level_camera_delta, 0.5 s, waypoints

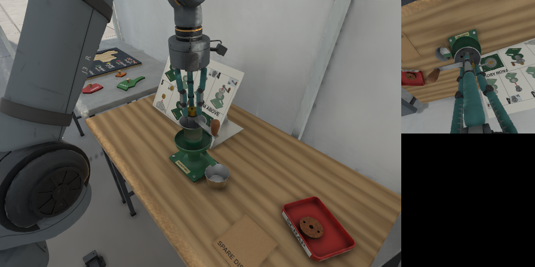R -29 348 547, 0 100 0, -91 0 41, 29. Base. Camera 573, -1 63 78, 100 1 0

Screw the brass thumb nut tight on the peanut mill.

R501500500500391500515 B500500500
